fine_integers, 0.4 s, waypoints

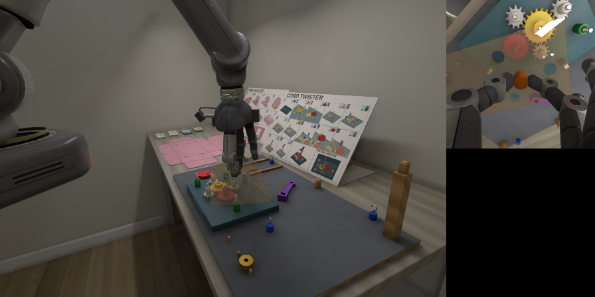R 428 -262 133, 0 0 -100, 98 22 0, 16, tips 0 -21 175, 30 95 176, 0 19 178, -30 95 177. Base. Camera -63 -547 374, 79 52 -32, 53 -85 -8
42819,-26209,13283,-19657,-24502,-28,1610,0,-2062,17546,3035,9498,17608,0,1878,17752,-3034,9475,17657,0,0,0

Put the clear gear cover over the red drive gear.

44031,-20242,12951,-15943,-27064,-27,123,0,-643,17062,3034,9460,17625,0,-175,16894,-3034,9464,17665,-1,0,-5
